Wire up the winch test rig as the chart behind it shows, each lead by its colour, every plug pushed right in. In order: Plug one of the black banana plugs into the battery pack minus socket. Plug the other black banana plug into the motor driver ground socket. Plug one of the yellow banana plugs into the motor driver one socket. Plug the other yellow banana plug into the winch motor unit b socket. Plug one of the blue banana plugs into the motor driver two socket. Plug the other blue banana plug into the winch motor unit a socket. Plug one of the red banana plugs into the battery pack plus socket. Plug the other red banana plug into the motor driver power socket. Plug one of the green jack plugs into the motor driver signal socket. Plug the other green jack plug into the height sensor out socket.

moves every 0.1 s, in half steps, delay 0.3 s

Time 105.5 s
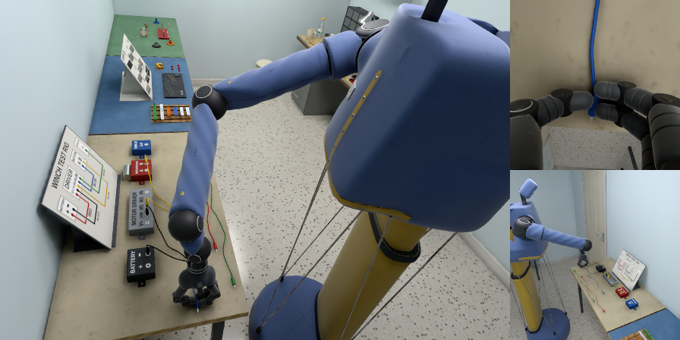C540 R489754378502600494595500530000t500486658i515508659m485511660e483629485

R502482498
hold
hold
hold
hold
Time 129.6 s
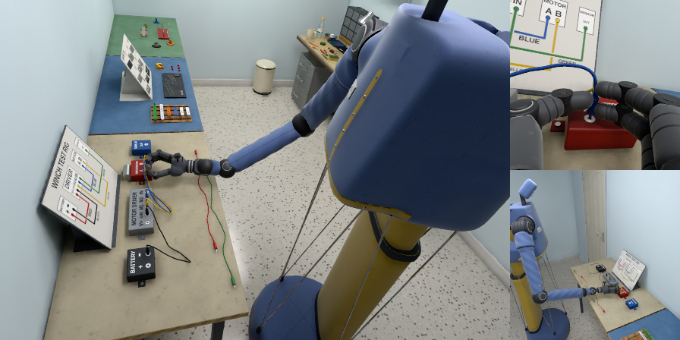C540 R411738521400503494494483598001t500486660i515509660m485510661e587692572

hold
Rt500511493i500492496m500491495
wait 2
Rt500512492i500491495m500490494
hold
Rt500513492m500489494
hold
Rt500514491i500490494m500489493
hold
Rt500515490i500489494m500488493
hold
Rt500516489m500487492
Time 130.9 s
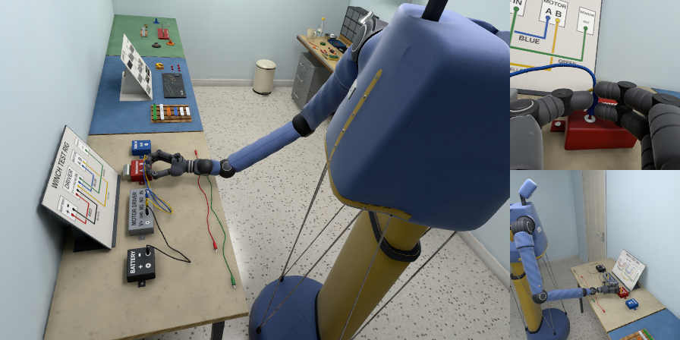C540 R411738521400503494494483598001t500486660i515508660m485510661e587692572

R502502498
R502506498t500517489i500488493m500486492
R502510500
R502514500
R502514500t500518488i500487493m500485491
R504514498
R506518498
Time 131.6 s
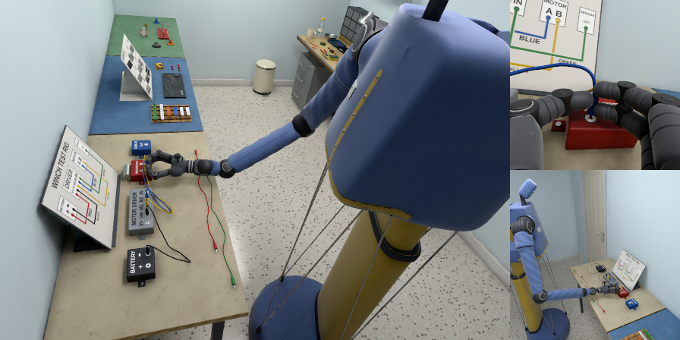C540 R411738521400503494494483598000t500486660i515508660m485510661e586692571

R506522500
hold
hold
hold
R506520498
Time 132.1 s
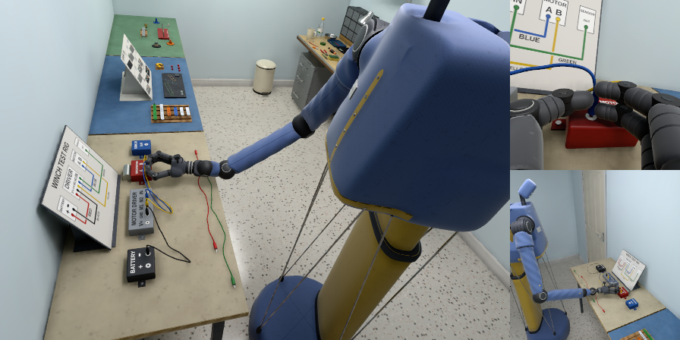C540 R411739521400502494494483598000t500487660i515509660m485510661e586693570

R506524498
R506526500
hold
R508516497
hold
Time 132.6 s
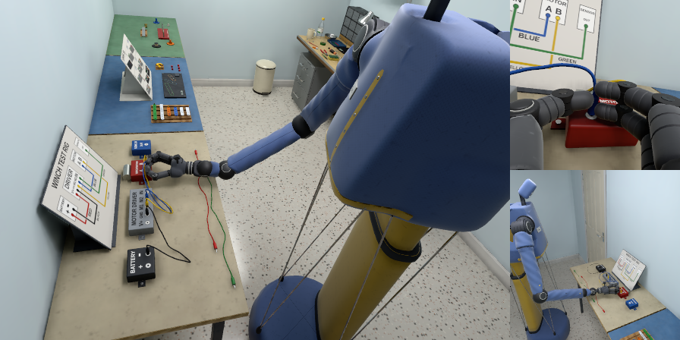C540 R411740521400502494494483598000t500487660i515509661m485510661e586693570

hold
R508508497t500516489i500488493m500487492
R508502497t500508494i500496496m500495495
Rt500498498i500505499m500504498
R508502497t500494500i500508500m500507499
Rt500494500i500508500m500507500
Rt500496499m500506500
